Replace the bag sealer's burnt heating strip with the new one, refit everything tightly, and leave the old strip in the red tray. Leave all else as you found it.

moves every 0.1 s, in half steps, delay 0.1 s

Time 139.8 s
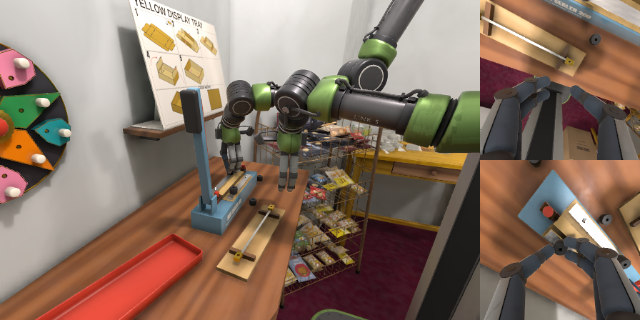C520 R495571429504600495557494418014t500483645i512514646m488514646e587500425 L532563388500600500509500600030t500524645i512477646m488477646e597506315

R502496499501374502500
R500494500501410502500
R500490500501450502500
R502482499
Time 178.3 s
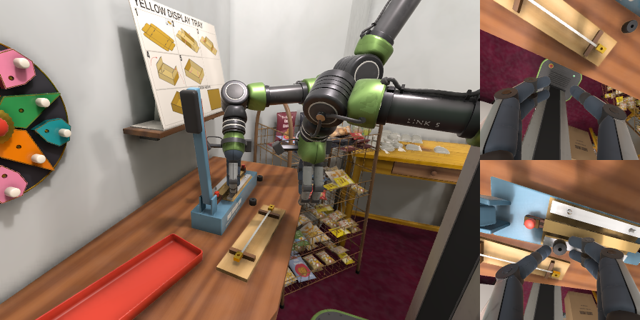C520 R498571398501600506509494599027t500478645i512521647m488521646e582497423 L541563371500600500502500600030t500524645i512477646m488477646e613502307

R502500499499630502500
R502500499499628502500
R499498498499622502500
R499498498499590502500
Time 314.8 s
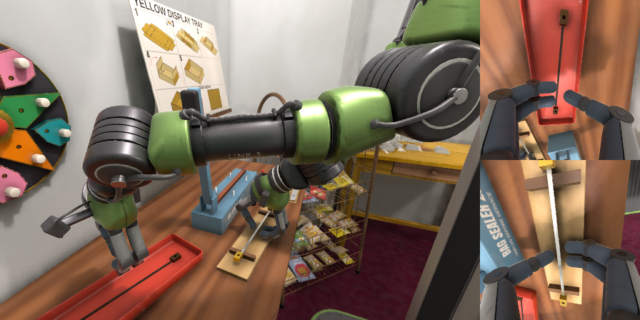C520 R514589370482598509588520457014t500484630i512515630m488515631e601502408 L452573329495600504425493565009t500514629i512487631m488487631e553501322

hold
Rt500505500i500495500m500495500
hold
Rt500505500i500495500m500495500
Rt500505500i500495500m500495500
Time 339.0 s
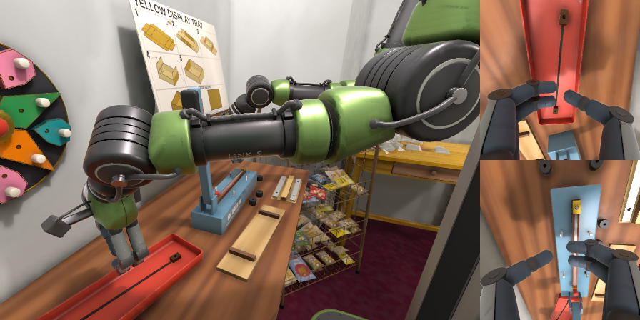C520 R496565431494600499594505466019t500481630i512517630m488518631e601505427 L452573329495600504425493565009t500514629i512487631m488487631e553501322

R543540646498522492500
R543558639500524494500
R540574628503526495500
R537582616505528494500
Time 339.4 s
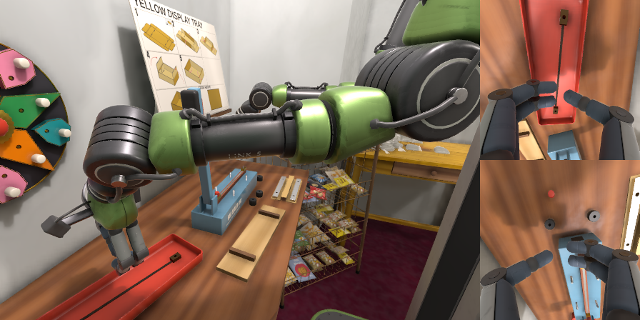C520 R503572455498600498589500454019t500481630i512517630m488518631e604505432 L452573329495600504425493565009t500514629i512487631m488487631e553501322

R530574593503524497500
R523556570503518497500
R513532542502510499500
R508514519502506499500
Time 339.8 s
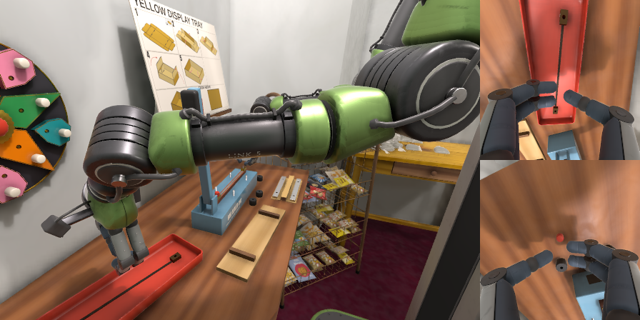C520 R507584471500600499582499443019t500481630i512517630m488518631e601504435 L452573329495600504425493565009t500514629i512487631m488487631e553501322

hold
hold
hold
R502510499
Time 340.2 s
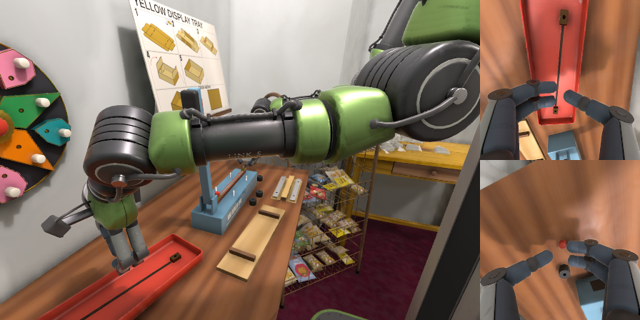C520 R508586472501600500581499441019t500481630i512517630m488518631e601504436 L452573329495600504425493565009t500514629i512487631m488487631e553501322

R504520499
R504526499
R502524499
R502520499
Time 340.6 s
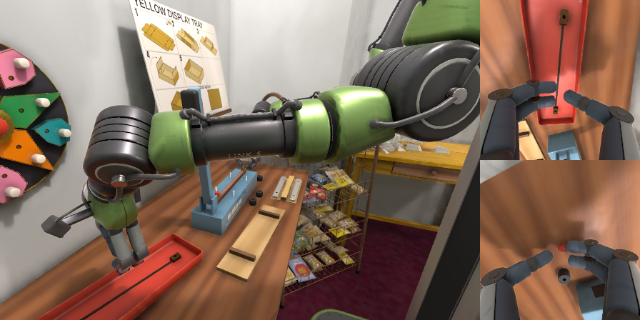C520 R508589472501600500581499441019t500481630i512517630m488518631e600504436 L452573329495600504425493565009t500514629i512487631m488487631e553501322

R502514499
hold
hold
hold
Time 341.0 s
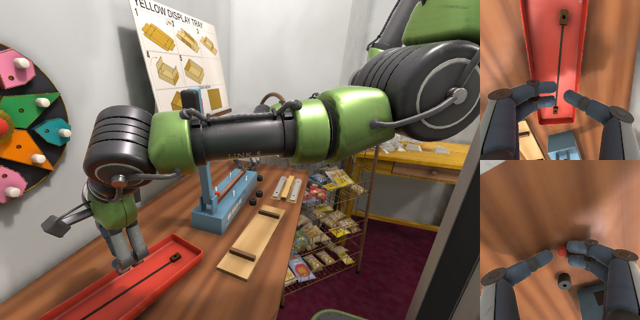C520 R508591472501600500581499441019t500481630i512517630m488518631e599503437 L452573329495600504425493565009t500514629i512487631m488487631e553501322

hold
R502500501
R502504501
R502506501
R502508499
R502508499
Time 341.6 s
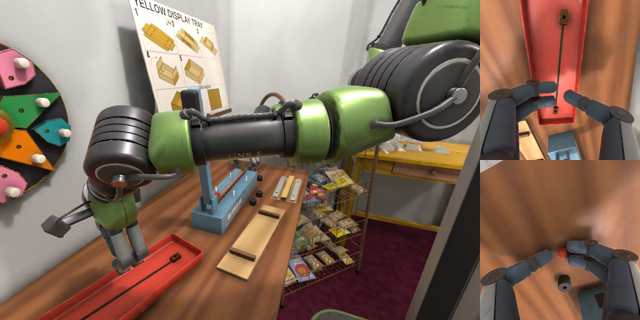C520 R508592472501600500581499441019t500481630i512517630m488518631e598503437 L452573329495600504425493565009t500514629i512487631m488487631e553501322

R502508499
R502498499
hold
Rt500499501
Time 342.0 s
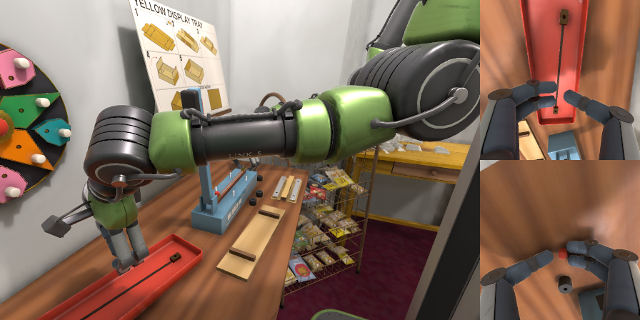C520 R508593472500600500581500441019t500482629i512517630m488518631e598503437 L452573329495600504425493565009t500514629i512487631m488487631e553501322

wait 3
Rt500502500i500498500m500497500
Rt500505500i500495500m500495500
Rm500495500
Rt500505500i500495500m500495500
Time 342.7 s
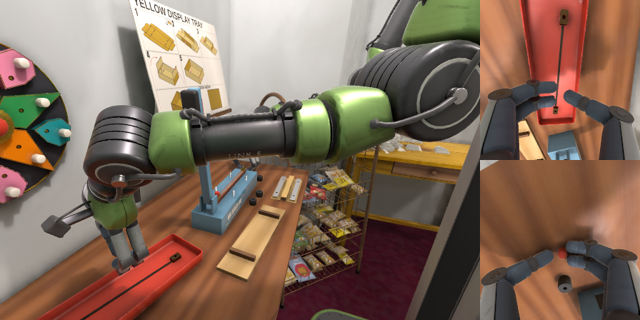C520 R508592472501600500581499441016t500483630i512516630m488516631e598503437 L452573329495600504425493565009t500514629i512487631m488487631e553501322

Rt500505500i500495500m500495500
Rt500505500i500495500m500495500
Rt500505500i500495500m500495500
Rt500501500i500499500m500499500
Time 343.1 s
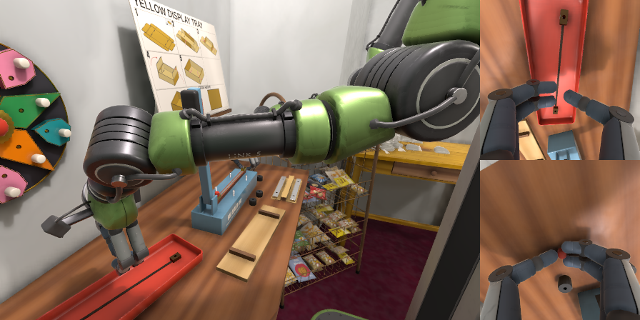C520 R508592472501600500581499441004t500489630i512510631m488510631e598503437 L452573329495600504425493565009t500514629i512487631m488487631e553501322

Rt500502498i500499498m500498498
Rt500503497i500498498
hold
Rt500504498i500497499m500497499
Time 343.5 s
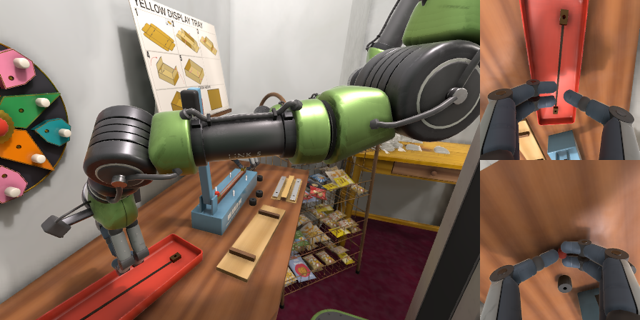C520 R508593472501600500581499441003t500490629i512510630m488509631e598503437 L452573329495600504425493565009t500514629i512487631m488487631e553501322

hold
hold
hold
R502494501
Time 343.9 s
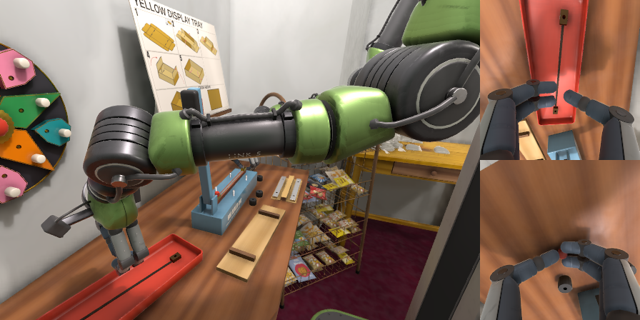C520 R508593472501600500581499441002t500490629i512510631m488509631e598503437 L452573329495600504425493565009t500514629i512487631m488487631e553501322

R502488499
R503470497
R502450491
R499432463500498500500
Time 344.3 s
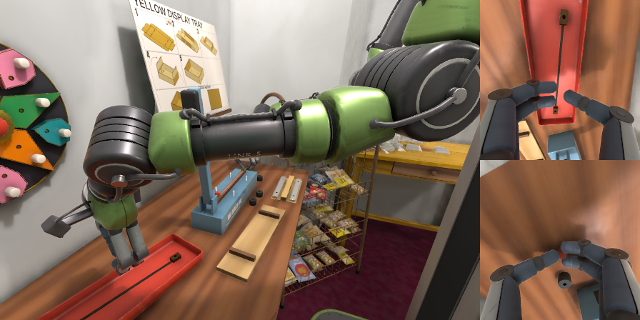C520 R508590472501600500581499441002t500490629i512510631m488509631e599504437 L452573329495600504425493565009t500514629i512487631m488487631e553501322

R495422428
R495416399498496499500
R493414385
R491426379
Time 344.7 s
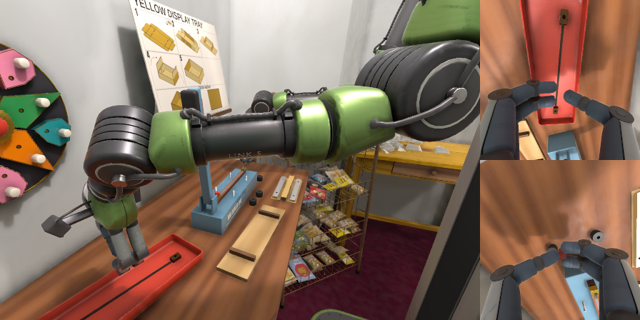C520 R507577460501600499582499442002t500490629i512510631m488509631e604505433 L452573329495600504425493565009t500514629i512487631m488487631e553501322

R489442378500500500500
R492478402
R496512437
R500524471
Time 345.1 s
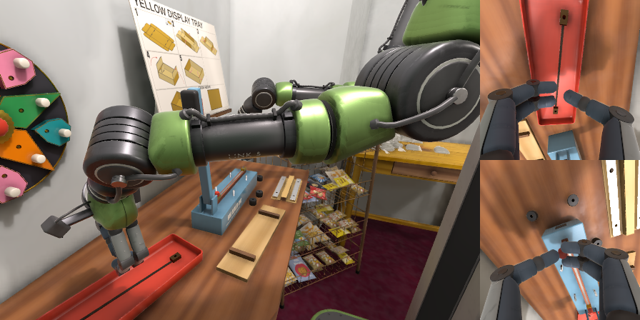C520 R505568441501600500582499443002t500490629i512510631m488509631e606506429 L452573329495600504425493565009t500514629i512487631m488487631e553501322

R501518489
hold
hold
R502500501
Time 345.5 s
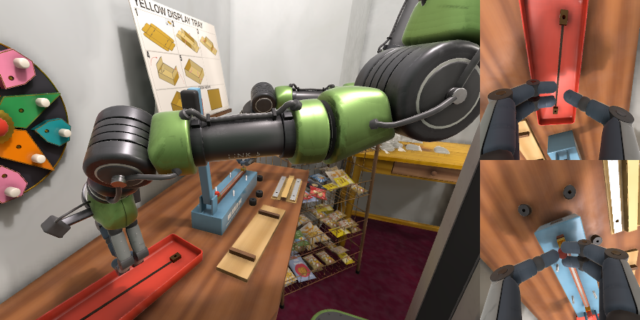C520 R505571438501600499582499443002t500490629i512510631m488509631e605505428 L452573329495600504425493565009t500514629i512487631m488487631e553501322

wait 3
R502500501
R505504503
R505506503
R505508503
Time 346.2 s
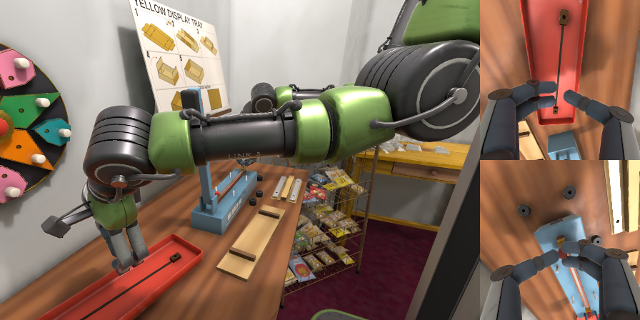C520 R505572439501600499582499443002t500490629i512510631m488509631e605505428 L452573329495600504425493565009t500514629i512487631m488487631e553501322

R504508501
R502510501
R502510499
R502510499
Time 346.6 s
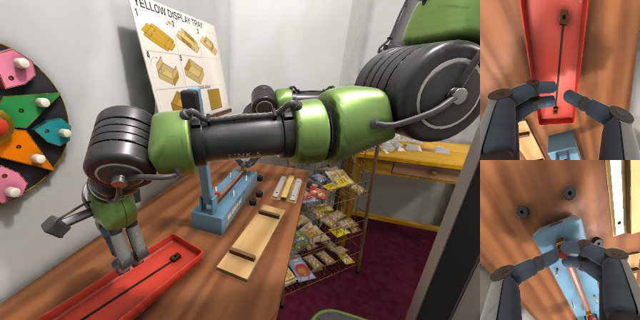C520 R505574439501600499582499443002t500490629i512510631m488509631e605505428 L452573329495600504425493565009t500514629i512487631m488487631e553501322

hold
hold
R502502501
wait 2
R502498501
hold
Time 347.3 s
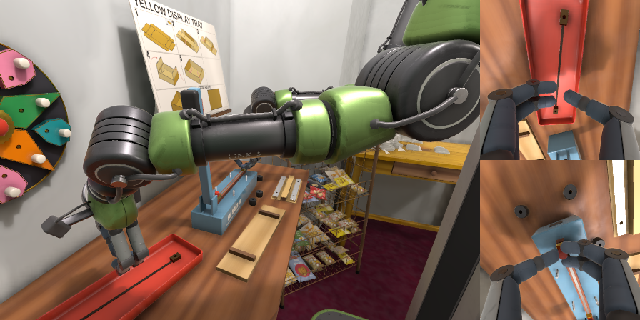C520 R505575439501600499582499443002t500490629i512509630m488509631e605505428 L452573329495600504425493565009t500514629i512487631m488487631e553501322

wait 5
Rt500500499i500500499m500500499
Rt500496500i500503500m500504500
Rt500494500i500505500m500506500
Rt500494500i500505500
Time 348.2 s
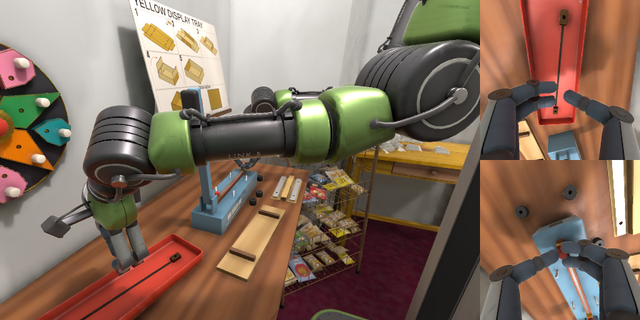C520 R505575439501600499582499443004t500489629i512510630m488510630e605505428 L452573329495600504425493565009t500514629i512487631m488487631e553501322

Rm500504500
hold
Rt500500501m500501500
hold
R502492499m500499500
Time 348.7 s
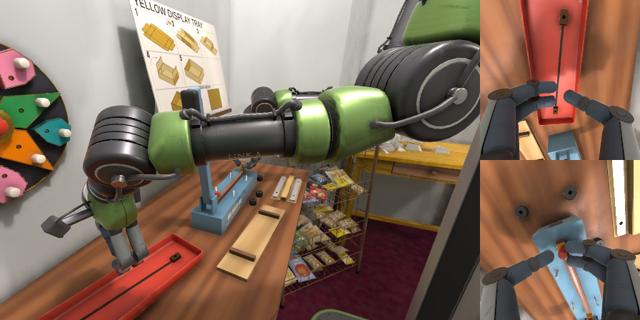C520 R505575439501600499582499443015t500484629i512515630m488516631e605505428 L452573329495600504425493565009t500514629i512487631m488487631e553501322

R502482499
R502474501
R500472500502502501500
R493480498507502508500
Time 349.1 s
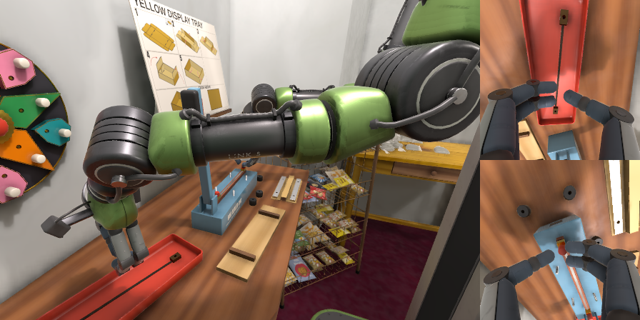C520 R505572439501600499582499443014t500484630i512515630m488515631e605505428 L452573329495600504425493565009t500514629i512487631m488487631e553501322

R486490496510500514500
R482498497511500517500
R482500497511500517500
R489500497508500512500
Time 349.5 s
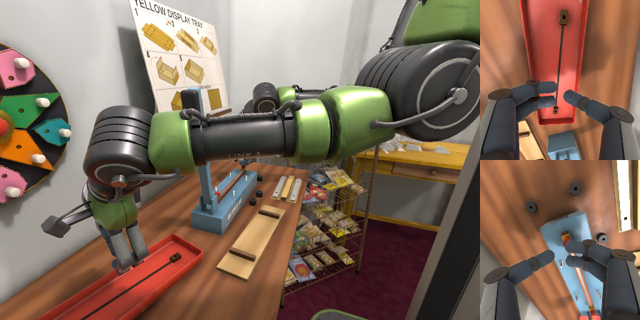C520 R502570438493600505581508442014t500484630i512515630m488515631e606506428 L452573329495600504425493565009t500514629i512487631m488487631e553501322

hold
hold
R502498501501500502500
hold
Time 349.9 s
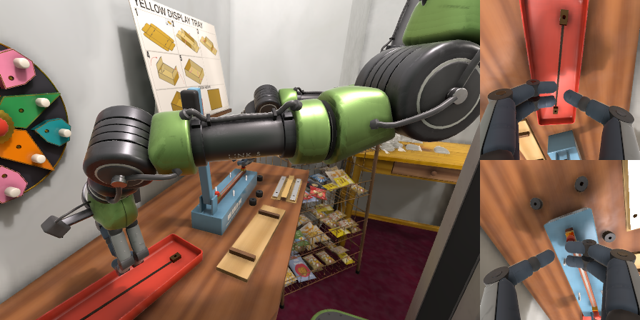C520 R501570438489599508581513443014t500484630i512515630m488515631e607506427 L452573329495600504425493565009t500514629i512487631m488487631e553501322

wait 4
R502500501
hold
hold
hold
R502500501
R502504501
R502506501
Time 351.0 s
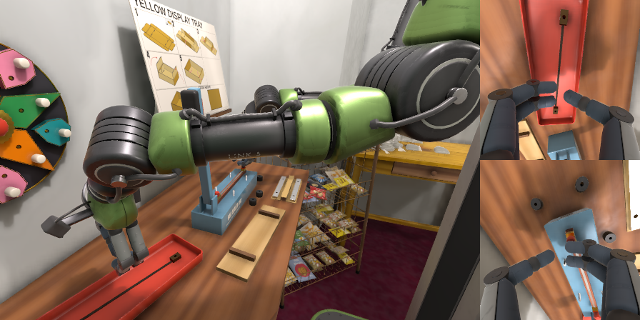C520 R501570438489599508581514443014t500484630i512515630m488515631e607506427 L452573329495600504425493565009t500514629i512487631m488487631e553501322

R502508501
R502510501
R504512501
R506514500i500500501
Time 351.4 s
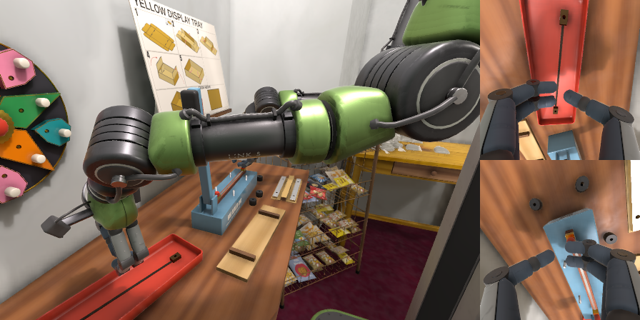C520 R501572438489599508581514443014t500484630i512515630m488515631e607506427 L452573329495600504425493565009t500514629i512487631m488487631e553501322

R506518500
R506520500i500501503
R505520503i500502505
R505520503i500504506
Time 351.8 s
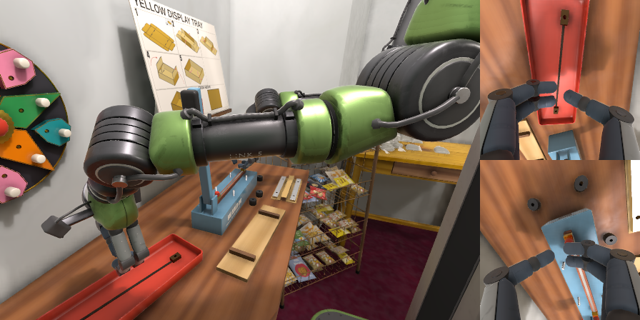C520 R502573438489599508581514443013t500484630i512512626m488515631e607506427 L453573329495600505425493565009t500514629i512487631m488487631e553501322

Ri500505508
Ri500506509
Ri500507510
Ri500508511
Ri500509511
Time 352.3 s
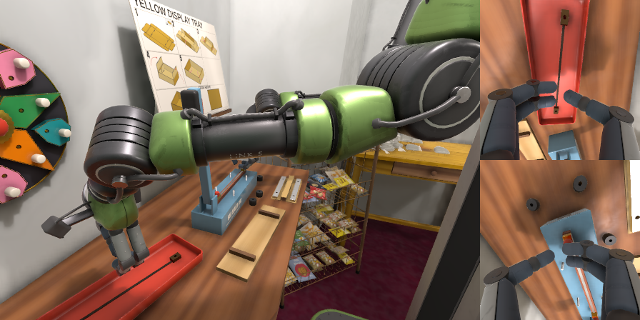C520 R502573438489599508581514443012t500484630i512511626m488515631e607506427 L453573329495600505425493565009t500514629i512487631m488487631e553501322

R504520505i500510512
R504524505i500511512
R506528505i500512512
R506530505i500513512
Ri500514513
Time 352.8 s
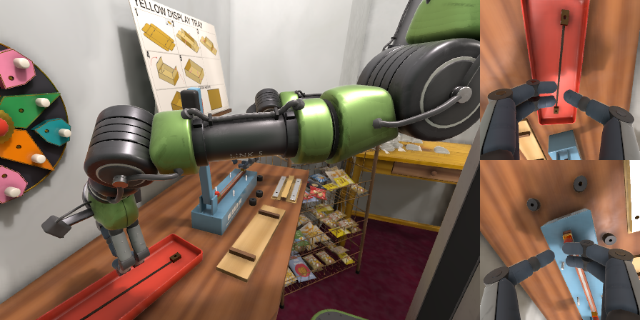C520 R502573438489599508581514443012t500484630i512512627m488515631e607506427 L453573328495600505425493565009t500514629i512487631m488487631e553501322

Ri500515513
R506530505
hold
Ri500516513
hold
R506528505i500517513
R502518506
R499508504
R497500505i500517513
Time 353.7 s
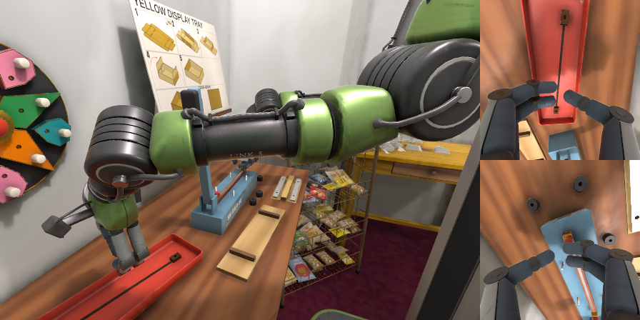C520 R502573438489599508581513443013t500484630i512513629m488515631e607506427 L453573329495600505425493565009t500514629i512487631m488487631e553501322

R499494502i500516511
R501492502i500515509
R504488499
R506476498i500511504
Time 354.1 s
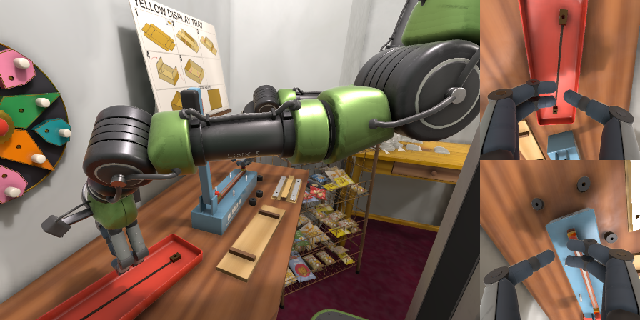C520 R500570439489599508581513443016t500484630i512519636m488515631e606506427 L452573329495600504425493565009t500514629i512487631m488487631e553501322

R508464498i500508502
R504456499i500499497
R504456501i500490493
R502470501i500489493
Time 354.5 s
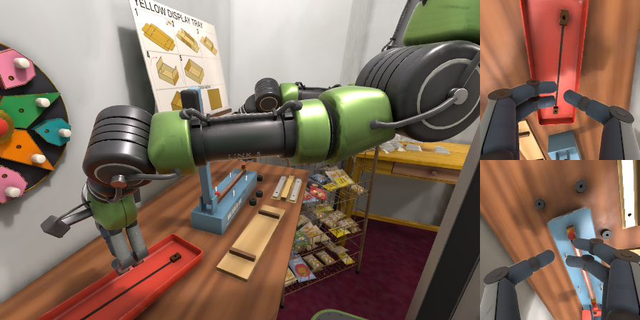C520 R501565438489599508581514443019t500484630i512526638m488515631e608506427 L452573329495600504425493565009t500514629i512487631m488487631e553501322

Ri500491494
hold
hold
hold
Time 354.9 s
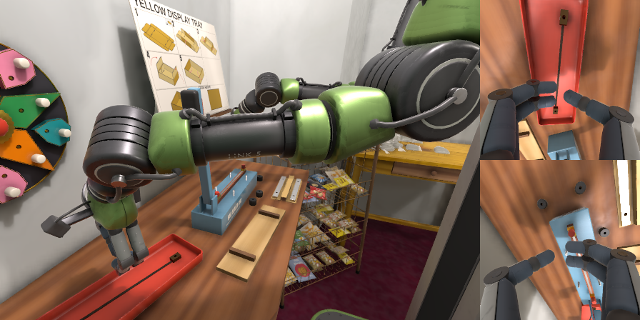C520 R501562438489599508581514443014t500484630i512515631m488515631e608506427 L452573329495600504425493565009t500514629i512487631m488487631e553501322

Rt500498502i500502502m500503502
Rt500485512i500514512m500515512
Rt500463518i500536518m500536518
Rt500450514i500548514m500548514
Rt500456505i500544505m500544505
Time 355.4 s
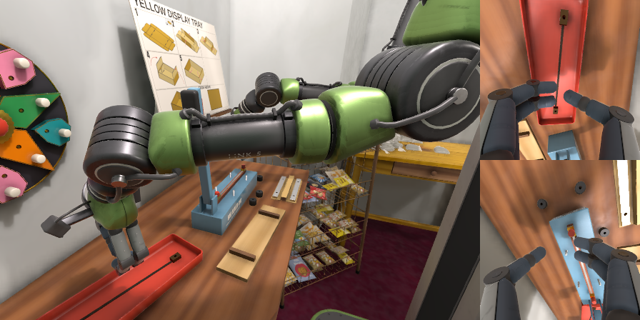C520 R501562438489599508581514443058t500461645i512537646m488537646e608506427 L452573329495600504425493565009t500514629i512487631m488487631e553501322

hold
Rt500488497i500513497m500513497
Ri500505499
hold
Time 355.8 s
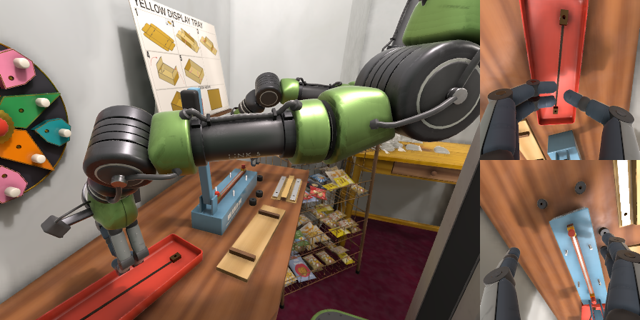C520 R501562438489599508581514443126t500426646i512572647m488572647e608506427 L452573329495600504425493565009t500514629i512487631m488487631e553501322

R506500500t500508500i500492500m500492500
R513500500499498498500t500512500i500488500m500487500
R521500500t500512500i500489500m500488500
R527502500497498497500t500511499i500490499m500489499
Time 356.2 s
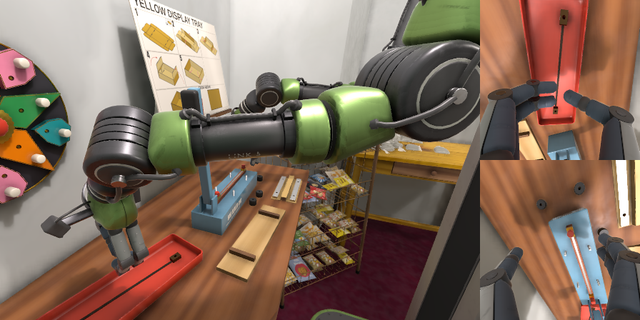C520 R502562438489599508581513443112t500434646i512564647m488563647e609506428 L452573329495600504425493565009t500514629i512487631m488487631e553501322

R534504500497498497500t500511500i500489500m500488500
R538506501496498495500t500511500i500489500m500488500
R544508500t500512500i500489500m500487500
R550510500496498495500t500511500i500489500m500488500
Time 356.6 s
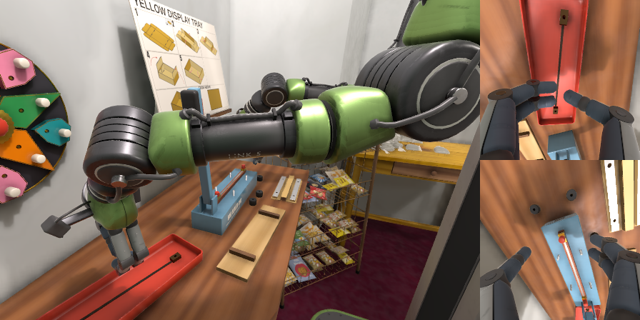C520 R507563438492599506582510444087t500447646i512552647m488550646e612507428 L452573329495600504425493565009t500514629i512487631m488487631e553501322

R554512499t500511500i500489500m500488500
R556516500499498496500t500512500i500488500m500488500
R556516500499498496500t500512500i500488500m500488500
R556518500499496496500t500512500i500488500m500488500
